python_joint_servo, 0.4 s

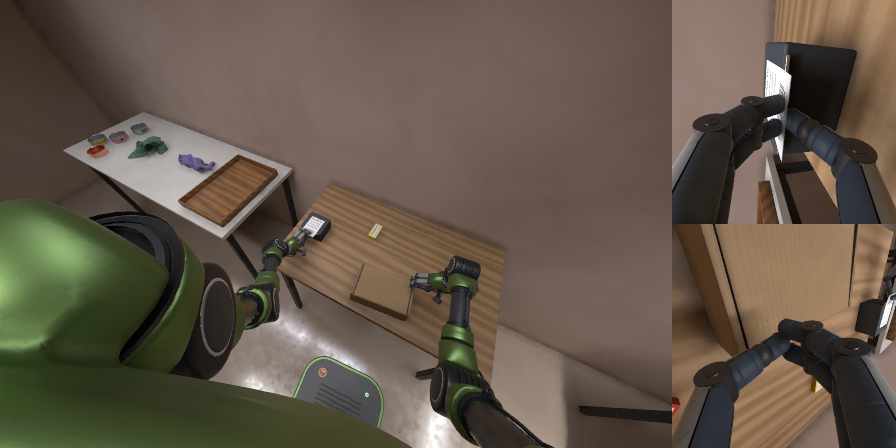R joints 0 12 77 2 -89 -90, 542 -127 138, 0 67 -75, 0 75 67, 0, tips 0 -4 144, 12 4 146, -12 5 146. L joints 32 15 47 38 -42 -67, 628 405 78, 95 -19 -26, -26 2 -97, 0, tips 0 7 145, 12 -7 146, -12 -7 146. Torso joints 809. Base. Camera 103 29 1007, 55 23 -80, 39 -92 0
right.servo_j([0.006, 0.214, 1.350, 0.032, -1.561, -1.573])
right.gripper.move(0.000)
right.move_thumb(0.000, -0.004, 0.144)
right.move_index(0.012, 0.004, 0.146)
right.move_middle(-0.012, 0.005, 0.146)
left.servo_j([0.567, 0.258, 0.825, 0.657, -0.734, -1.166])
left.gripper.move(0.000)
left.move_thumb(0.000, 0.007, 0.145)
left.move_index(0.012, -0.007, 0.146)
left.move_middle(-0.012, -0.007, 0.146)
torso.move(0.809)
base.move(0.000, 0.000, 0.000)

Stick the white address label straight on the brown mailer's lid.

right.servo_j([0.006, 0.212, 1.354, 0.032, -1.563, -1.574])
right.move_thumb(0.000, -0.004, 0.143)
right.move_middle(-0.012, 0.004, 0.146)
left.servo_j([0.577, 0.196, 0.980, 0.603, -0.815, -1.098])
left.move_thumb(0.000, -0.005, 0.139)
left.move_index(0.012, 0.004, 0.143)
left.move_middle(-0.012, 0.003, 0.143)
